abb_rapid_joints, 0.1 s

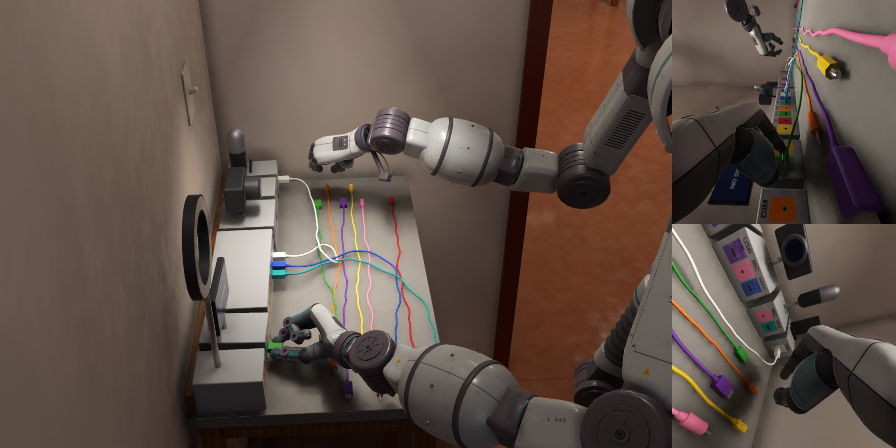R joints 19 13 -3 96 -15 -54 -15, 737 -376 79, 29 -59 -75, 95 25 17, 7, tips 21 39 153, 24 77 155, 9 54 93. L joints 22 46 -42 95 -24 0 11, 695 227 41, 86 5 -50, -22 93 -28, 0, tips 16 -44 152, 24 -74 155, 9 -55 78. Torso joints 563. Base. Camera 327 1274 1084, 19 -80 -57, -98 -21 -4
T_ROB_R: MoveAbsJ [19.4,12.9,-3.3,96.4,-15.4,-53.6,-14.7], vmax, fine, tool0;
T_ROB_R: g_MoveTo 6.7;
T_ROB_R: Set_thumb [21.3,38.7,153.0];
T_ROB_R: Set_index [23.7,77.4,154.8];
T_ROB_R: Set_middle [8.8,54.2,92.6];
T_ROB_L: MoveAbsJ [22.2,46.0,-42.1,94.8,-23.5,-0.3,10.9], vmax, fine, tool0;
T_ROB_L: g_MoveTo 0.1;
T_ROB_L: Set_thumb [15.8,-44.1,152.4];
T_ROB_L: Set_index [24.0,-73.8,154.5];
T_ROB_L: Set_middle [8.9,-55.5,78.3];
Set_torso [563.0];
Set_base [0.0,0.0,0.0];

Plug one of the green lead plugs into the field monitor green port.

T_ROB_R: MoveAbsJ [19.6,12.8,-3.4,96.0,-15.5,-53.5,-14.7], vmax, fine, tool0;
T_ROB_R: g_MoveTo 6.6;
T_ROB_R: Set_thumb [21.4,38.2,153.0];
T_ROB_R: Set_index [23.6,77.1,154.8];
T_ROB_R: Set_middle [8.8,54.5,92.3];
T_ROB_L: MoveAbsJ [22.8,45.6,-42.2,93.7,-23.5,-0.1,10.8], vmax, fine, tool0;
T_ROB_L: g_MoveTo 0.0;
T_ROB_L: Set_thumb [20.8,-64.1,145.4];
T_ROB_L: Set_index [27.0,-53.8,147.6];
T_ROB_L: Set_middle [8.8,-55.5,78.3];
Set_base [0.2,0.1,0.0];
